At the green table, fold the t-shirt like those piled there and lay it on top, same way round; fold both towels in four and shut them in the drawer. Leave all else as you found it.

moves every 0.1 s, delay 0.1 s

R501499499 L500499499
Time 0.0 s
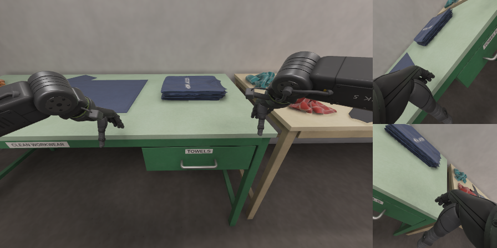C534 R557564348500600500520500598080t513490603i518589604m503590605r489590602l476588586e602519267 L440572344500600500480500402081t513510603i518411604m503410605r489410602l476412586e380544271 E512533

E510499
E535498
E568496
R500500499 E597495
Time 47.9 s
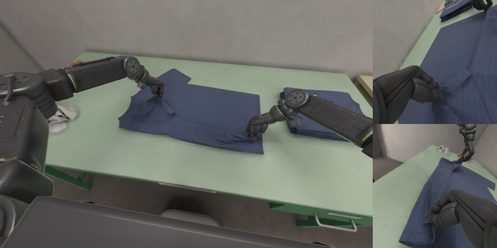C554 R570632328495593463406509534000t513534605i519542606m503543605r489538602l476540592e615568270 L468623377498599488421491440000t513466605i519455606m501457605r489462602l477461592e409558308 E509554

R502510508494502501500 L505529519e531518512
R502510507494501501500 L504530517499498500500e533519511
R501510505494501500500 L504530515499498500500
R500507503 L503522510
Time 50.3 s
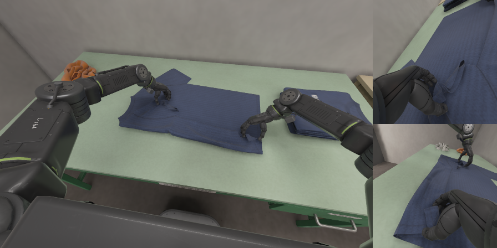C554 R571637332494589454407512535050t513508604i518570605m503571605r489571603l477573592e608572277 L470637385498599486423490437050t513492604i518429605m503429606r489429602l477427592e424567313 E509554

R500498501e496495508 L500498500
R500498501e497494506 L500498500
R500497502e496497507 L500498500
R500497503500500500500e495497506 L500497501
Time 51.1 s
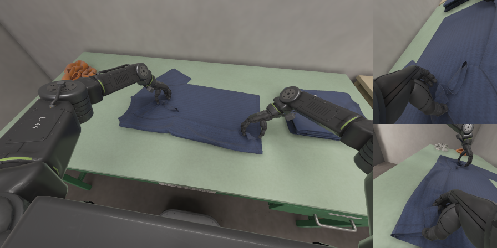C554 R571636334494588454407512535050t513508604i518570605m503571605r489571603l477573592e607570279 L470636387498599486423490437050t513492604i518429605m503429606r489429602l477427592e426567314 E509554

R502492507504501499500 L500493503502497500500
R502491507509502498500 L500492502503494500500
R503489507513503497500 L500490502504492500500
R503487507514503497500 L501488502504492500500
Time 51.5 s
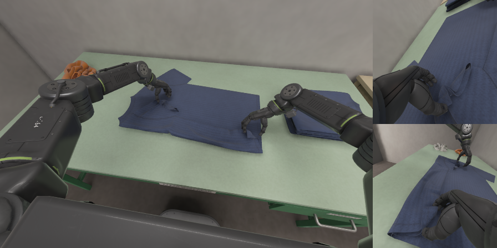C554 R572634336494590457407511536050t513508604i518570605m503571605r489571603l477573592e607569280 L470635388499599487425491435050t513492604i518429605m503429606r489429602l477427592e426567314 E509554

R504485508515503497500 L501486503504491500500
R504483509515503498500 L501485503504491500500
R505481510515503497500 L501483503504491500500
R506480511515503497500 L501481503505491500500
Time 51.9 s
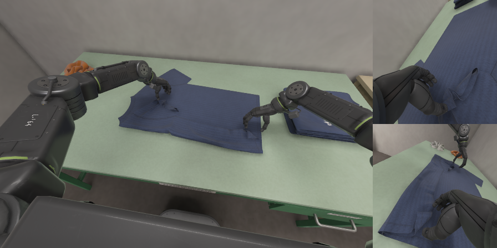C554 R573630340496596471409508540050t513508604i518570605m503571605r489571603l477573592e612566276 L471631389499600491431493428050t513492604i518429605m503429606r489429602l477427592e422563314 E509554

R506478511515503497500 L501479503505491500500
R506477512515503497500 L501477503505491500500
R507475513515503497500 L501476503504491500500e497480501
R507476513514503497500 L501477503504492500500
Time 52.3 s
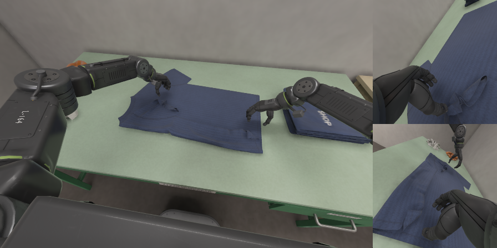C554 R575624344498599487410504544050t513508604i518570605m503571605r489571603l477573592e615563272 L471625391500600497439497421050t513492604i518429605m503429606r489429602l477427592e420558313 E509554

R505482509510502498500 L501482502503494500500
hold
hold
R500498500
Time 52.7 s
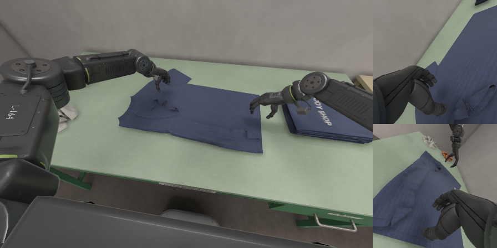C554 R577618348501600499412501547050t513508604i518570605m503571605r489571603l477573592e617561269 L471619392500600500445500417050t513492604i518429605m503429606r489429602l477427592e419553314 E509554

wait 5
L499499498
hold
hold
hold
B501501500
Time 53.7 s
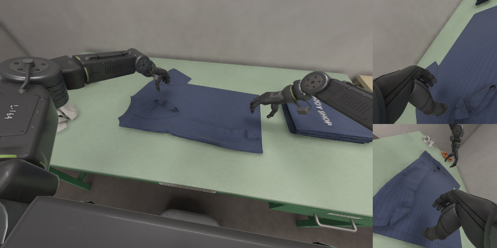C554 R577617348501600500412501547050t513508604i518570605m503571605r489571603l477573592e618561269 L471619392500600500445500417050t513492604i518429605m503429606r489429602l477427592e418553313 E509554

B506500498
B515499495
B526498491
B535498488
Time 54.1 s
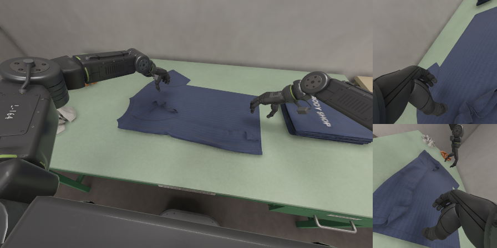C554 R577617349501600500412501547050t513508604i518570605m503571605r489571603l477573592e618561270 L471618393500600501445500417050t513492604i518429605m503429606r489429602l477427592e419553313 E509554

B542498486
B547497484
B549497483
B548497483
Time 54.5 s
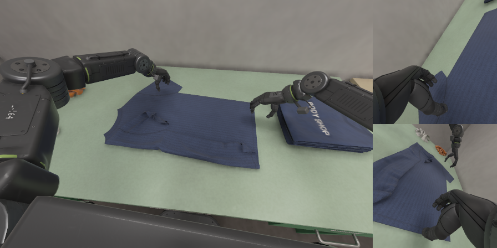C554 R577617349501600500412501547050t513508604i518570605m503571605r489571603l477573592e617561267 L471619392500600500445500417050t513492604i518429605m503429606r489429602l477427592e418553310 E509554

B545497484
B540497486
B532498489
B522499493
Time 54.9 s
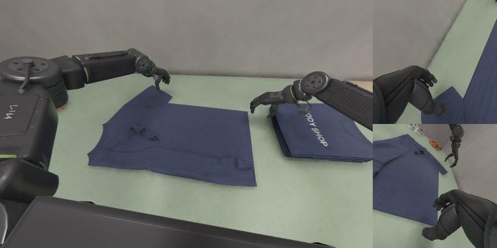C555 R577618348501600500412501547050t513508604i518570605m503571605r489571603l477573592e617560267 L471619392500600500445500417050t513492604i518429605m503429606r489429602l477427592e417552310 E509554

B511499496
L499497496
hold
hold
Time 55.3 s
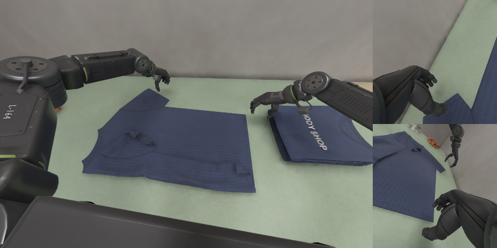C554 R577617348501600500412501547050t513508604i518570605m503571605r489571603l477573592e618560268 L471618392500600500445500417050t513492604i518429605m503429606r489429602l477427592e418552313 E509554

hold
hold
hold
hold
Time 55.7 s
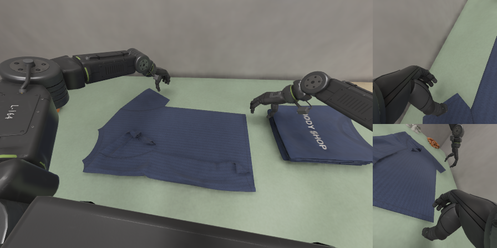C554 R577618348501600500412501547050t513508604i518570605m503571605r489571603l477573592e618561269 L471619392500600500445500417050t513492604i518429605m503429606r489429602l477427592e419553313 E509554

hold
R499502499 L500502498
R499509499e498510503 L500509499e503511501
R499518499e498518502 L500518499e503519501
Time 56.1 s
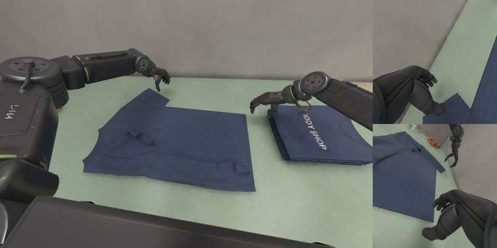C554 R577618349501600500412501547050t513508604i518570605m503571605r489571603l477573592e618561269 L471619392500600500445500417050t513492604i518429605m503429606r489429602l477427592e418553314 E509554

R500524499e498524502 L500524499e503525501
R500523499e499524502 L500523499e502525501
R500516499e499520502 L500516499e501520501
hold
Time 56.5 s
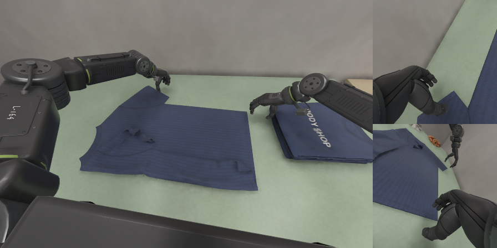C554 R577619348501600500412501547050t513508604i518570605m503571605r489571603l477573592e617560269 L471620392500600500445500417050t513492604i518429605m503429606r489429602l477427592e419553313 E509554

L499502498
L499500498
hold
hold
R495502506500498500500t500506500i500496500m500496500r500496500l500496500 L489501506500495500500t500496500i500505501m500504500r500504500l500504500
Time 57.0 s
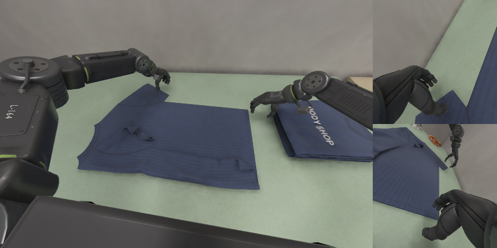C554 R577617348501600500412501547050t513508604i518570605m503571605r489571603l477573592e618560269 L471618392500600500445500417050t513492604i518429605m503429606r489429602l477427592e418552313 E509554

R490503513500496500500i500495500m500495500r500495500l500495500 L478502512500490500500t500495500i500506501m500505500r500505500l500505500
R486504519500495500500i500495500m500495500 L470504517500486500500t500495500m500505500l500505500
R485505521500495500500t500504500i500498500m500499500r500497500l500498500 L467505519500484500500t500494500i500502500m500502500r500503500
R486506520500494500500t501516498i500492499m500497500 L468506518500483500500t501483497i499508498m500505498
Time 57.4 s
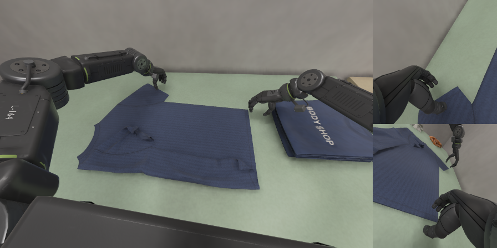C554 R575618352500600500410500544041t513513604i518566605m503566605r489567603l477568592e615562273 L466619395500600500452500412042t513488604i518434606m503434606r489433602l477432592e418553313 E509554

R487506518500494500500t500504500i500497500m500499500 L470505517500483500500t500498500i500503500m500502500
R488507516501494500500t499497500i500501500 L473505515501483500500t500504500i500499500m500501500
R489507515501494500500t499492501 L476506514501483500500t499508501m500498501
R490508513501494500500 L479506512501483500500
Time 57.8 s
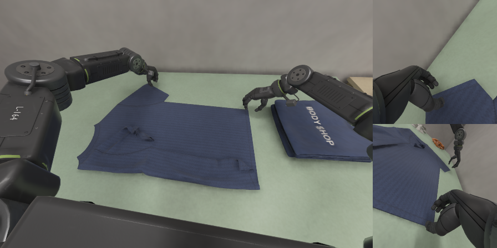C554 R571620358500600500408500539031t513519604i518562605m503565605r489566603l477567592e608564280 L457621401500600500468500405032t513482604i518438605m503437605r489435602l477433592e420555314 E509554

R491508511500495500500 L481507511500483500500m500499500
R493508509500495500500 L484507509500483501500e515502504
R494508506500495500500 L487507507500484501500
R494509505500495500500 L491507506501487501500
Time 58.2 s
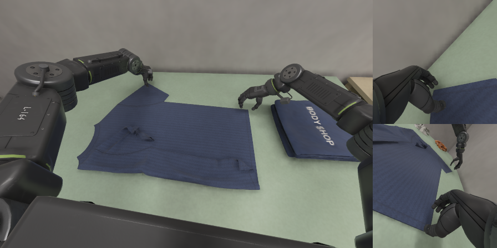C554 R568623362500600500406500533038t512514604i518565605m503565605r489565603l477567592e603566285 L451624405501600500486500401038t513486604i518435605m503435605r489435602l477433592e422556315 E509554

R495510503501496500500 L492508504501490500500
R496511502500496500500 L494510503500493500500
R496511501500496500500 L494510502500494500500
R498511501500497500500 L496510501500495500500
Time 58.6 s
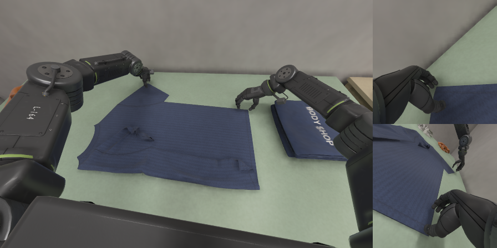C554 R567626364500600500404500528038t512514604i518565605m503565605r489565603l477567592e598568288 L448627407500600500499500400038t513486604i518435605m503435605r489435602l477433592e426557316 E509554

R498510500500497500500 L498509500500495500500
R499509499 L499508500
R499508499 L500507499
R499506499 L500506498
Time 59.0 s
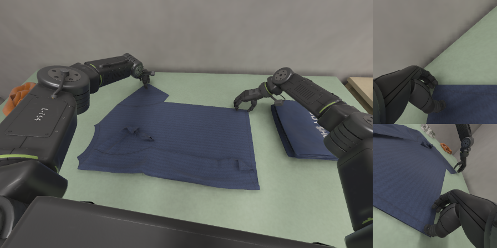C554 R566630364500600499403500525038t512514604i518565605m503565605r489565603l477567592e595570289 L447630408500600500504500400038t513486604i518435605m503435605r489435602l477433592e428560316 E509554

R500505499 L500506498
R500504498 L499505498
R500504498 L500504498
hold
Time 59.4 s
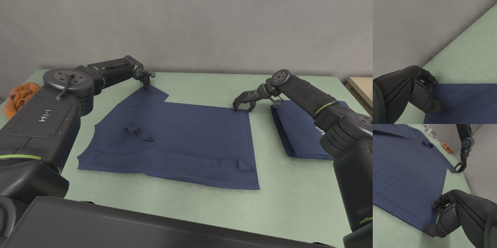C554 R566632364500600499403500524038t512514604i518565605m503565605r489565603l477567592e594571290 L447632408500600500505500400038t513486604i518436605m503435605r489435602l477433592e430562316 E509554

hold
hold
R498502500t501503500i500498500m500498500r500496500l500498500 L500502496t500498500i500502500m500503500r500503500l500503500
R496502500t501505500i500495500m500495500r500494500l500496500 L500502494t500495500i500505500m500505500r500505500l500505500
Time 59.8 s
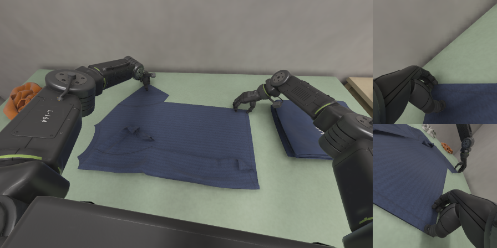C554 R566632365500600500403500525038t512514604i518565605m503565605r489565603l477567592e594571290 L447632409500600500505500400038t513486604i518436605m503435605r489435602l477433592e430562317 E509554

R495502500r500494500 L500502493r500505500
R494502500i500495500m500495500r500494499l500496500 L500502492t500496500i500505500m500505500r500506500l500505500
R495502500t500504500i500496500m500495500r500494500l500496500 L500502493t500496500i500505500m500505500r500506500l500505500
R495502500i500496500r500494500l500495500 L500502493m500505500r500506500l500505500
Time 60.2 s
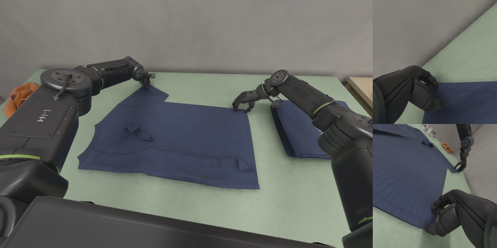C554 R565632365500600500403500525030t513518604i518560605m503560605r489559602l477563592e593571291 L447632408500600500505500400028t513481604i518440605m503440605r489440602l477438592e428561316 E509554

R495502500t500504500i500496500m500496500r500495500l500495500 L500502493t500497500i500504500m500505500r500506500l500505500
R495502500t500504500i500496500m500495500r500494500l500495500 L500502494t500497500i500504500m500505500r500506500l500505500
Rt500504500i500496500r500494500l500495500 L500502494t500497500i500504500m500505500r500506500l500505500
R497502500t500504500i500496500m500496500r500494500l500494500 L500502495t500497500i500504500m500505500r500506500l500505500
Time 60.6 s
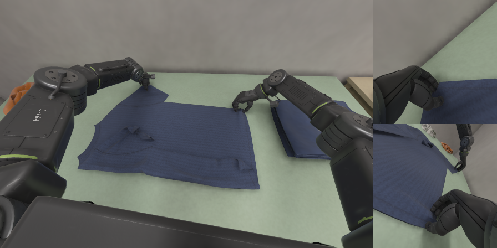C554 R563632366500600500403500524021t512520604i518555605m503554605r489552602l476557592e593571291 L447632406500600500505500400018t513476604i518445605m503447605r489448603l477445592e426560316 E509554

R497502499t500504500i500496500m500495500r500494500l500494500 L500502495i500504500m500505500r500506500l500505500
Rt500505500i500496500r500494500l501494500 L500502496t500497500i500504500m500505500r500506500l500505500
R498502499t500505500i500496500m500495500r500494500l501494500 Li500504500m500505500r500506499l500505500
Rt501505500i500496500m500495500r500494499l500494500 L500502497t500497501i500503501m500505500r500506499l500505500
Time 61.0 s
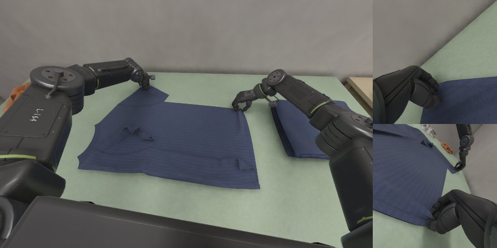C554 R562632366500600500403500524013t512524604i518550605m503549605r489544603l476550592e592571291 L447632405500600500505500400009t513473604i517450605m503453605r489455603l476451592e425559316 E509554

Rt501505500i500496500m500495500l500494500 Lt500497501i500503501m500505500r501505500l500506500
Rt501505500i500495500m500495500l500494500 Lt500496500i500504500m500505500l501506500
Rt500506500i500495500m500495500 Lt500494500i500506500m500505500
Rt500506500i500494499m500495500 Lt500493499i500506499
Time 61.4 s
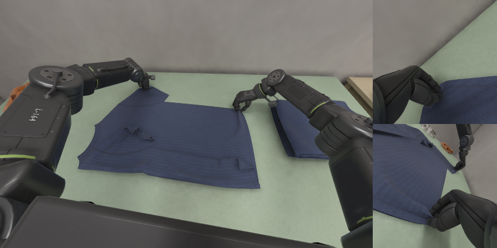C554 R562632366500600500403500525004t512528605i518547606m503543605r489539602l476543592e592571292 L447632405500600500505500400002t513470605i517455606m503458606r490461603l476458592e425559316 E509554

Rt500507499i500493498 Li500505499
Rt500503499i500493498m500496499 Lt500495499i500503499
Rt502519494i499490497m501494497 Lt502481493i499509497m501506497
Rt504532484i497483492m501490494 Lt504467483i498516492m501510494
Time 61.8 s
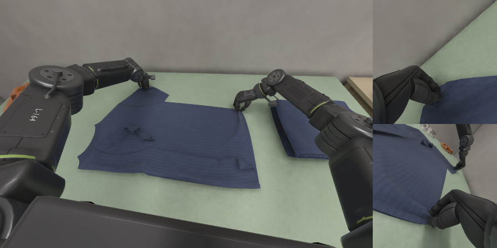C554 R562632366500600500403500525001t512529606i519544606m503541607r489539602l477540592e592571292 L447632405500600500505500400000t513470606i518457606m503460606r490462603l477460592e425559316 E509554

Rt506543475i496478488m502487492 Lt506459474i498522488m501513492
Ri496478488 Lt506460475m501513492
hold
Li498522488
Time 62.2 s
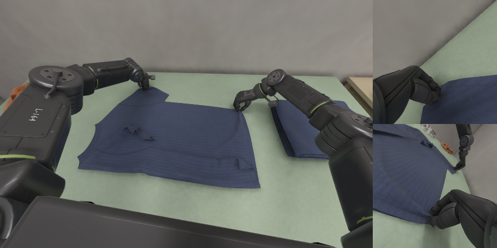C554 R562632366500600500403500524000t512530605i519543606m503542607r489539602l477540592e592571292 L447632405500600500505500400000t513468605i518457606m504460606r490462603l477460592e425559316 E509554

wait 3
R500500499 L500498498
R500498498 L500492496
R500495497 L499487494e493485499
R501492496 L499482491e490483499
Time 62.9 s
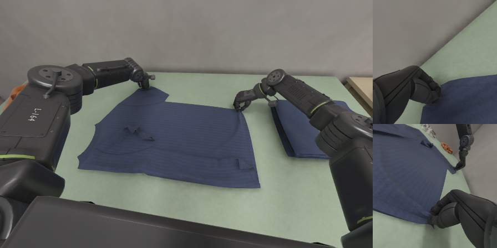C554 R562632366500600500403500524000t512531605i518543606m502542606r489539602l477540592e592571291 L447632404500600500505500400000t513467605i518457606m503460606r490462603l477460592e424559315 E509554

R500490494 L499479489
R500490493501500500500 L499477487
R500490493503500500500e511493496 L499476485500501500500
R500490492504500500500 L498475483500502500500
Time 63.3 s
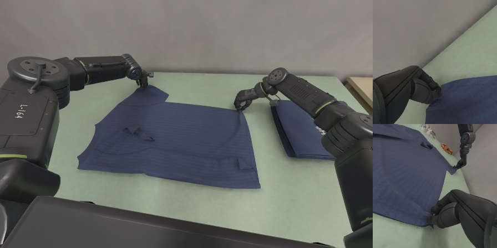C554 R562629364500600500403500524000t512531605i518543606m502542606r489539602l477540592e595570289 L447626401500600500505500400000t513467605i518457606m503460606r490462603l477460592e420553314 E509554

R500489490505500500500 L498473479500503500500
R499489488506500500500 L498471474500504500500
R499489487506500500500 L498470470500504500500
R499489486507500500500 L497471468500504500500
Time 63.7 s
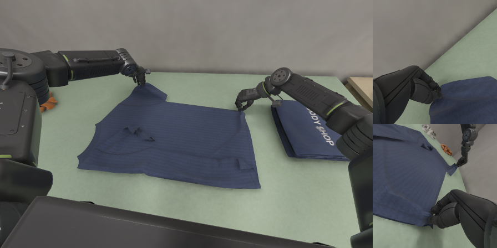C554 R562626362500600505403499524000t512531605i518543606m502542606r489539602l477540592e601567286 L446618396500600500502500400000t513467605i518457606m503460606r490462603l477460592e412546310 E509554

R499490485507500500500 L497473467499504500500
R499491485507500500500 L497475466500504500500e475485480
R499493485507500500500 L497478465501506500500
R499493484507500500500 L497480463503508500500
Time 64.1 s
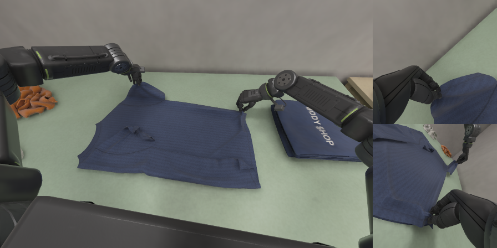C554 R562623358501599512403498524000t512531605i518543606m502542606r489539602l477540592e607566281 L445609386500600501498501400000t513467605i518457606m503460606r490462603l477460592e403541304 E509554

R499494484507500500500 L496482461505509500500
R498494483507500500500 L496483460506509500500
R498495483508500500500 L496485458506510500500
R498495483508500500500 L496487458506510500500
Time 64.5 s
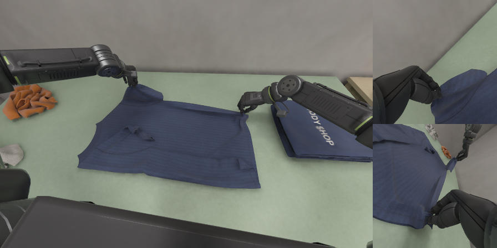C554 R562621354501598520403496524000t512531605i518543606m502542607r489539602l477540592e613565275 L444603375500600505490505401000t513466605i518457606m503460606r490462603l477460592e393539294 E509554

R499497483508500500500 L496490458506510501500
R499497484508500500500 L496493459506510501500
R499499484508500500500 L496498460506511501500
R498500485508500500500 L497503460507512501500
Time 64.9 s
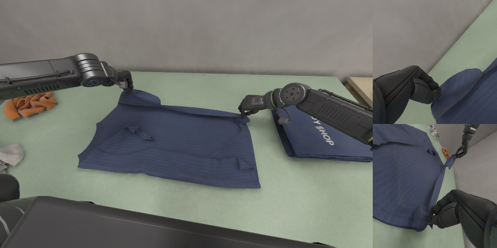C554 R561620350501596528403494524000t512531605i518543606m502542607r489539602l477540592e617565269 L443600363500599512479512403000t513466605i518456606m503460606r490462603l477460592e384542283 E509554

R498502485508499500500 L497508460507512502500
R499503486508499500500 L496512459507512502500
R499504486508500500500e507498487 L496516460508512503500
R499505486508500500500 L496519462508513502500
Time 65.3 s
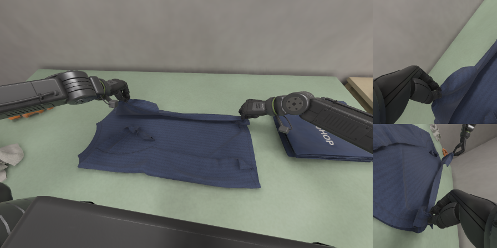C554 R561621346501593537403492523000t512531605i518543606m502542607r489539602l477540592e620565264 L442602351500598520467519408000t513466604i518456606m503460606r490462603l477460592e378547272 E509554

R499505487508500499500 L497521464508513502500
R499505488508500499500 L497521467507512502500
R499505490507500500500 L498521470507511503500
R499506491507500500500 L498521473506510503500
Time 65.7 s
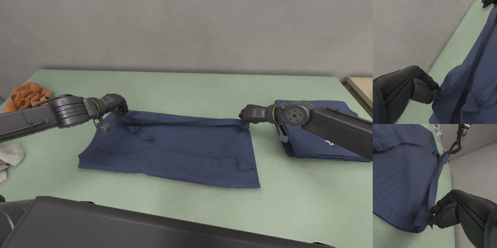C554 R560622342502589545403491522000t512531605i518543606m502542607r489539602l477540592e622564260 L441608340501596529454526415000t513466604i518456606m503460606r490462603l477460592e374552260 E509554

R499506491506500500500 L498521475506509503500
R499507492506500500500 L498522477505508502500
R499508492506500500500 L498523479505507502500e498501490
R499508493507500500500 L498524481505507502500e499498495
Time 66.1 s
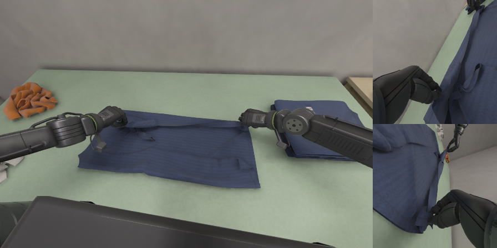C554 R560624340502586551403489522000t512531605i518543606m502542607r489539602l477540592e623565257 L440615332501594535445530422000t513466604i518456606m503460606r490462603l477460592e373554253 E509554

R499509493507500500500 L498525482505508503500e500498499
R500508494507500500500 L499525484505508503500e500499502
R500506496 L499518489504506502500e501500503
L500511493
